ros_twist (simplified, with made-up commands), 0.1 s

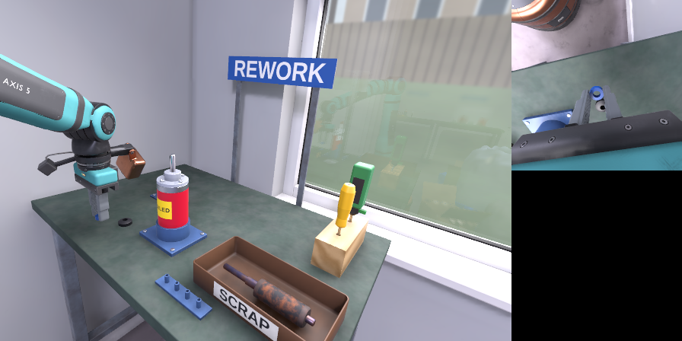R 386 485 835, 0 1 -100, -42 91 1, 23. Camera 415 -178 1168, 49 81 -32, 87 -49 9

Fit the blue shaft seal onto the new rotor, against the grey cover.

twist: {linear: {x: 0.085, y: -0.044, z: 0.197}, angular: {x: 0.00, y: 0.00, z: 0.00}}
gripper: {position: 0.000}
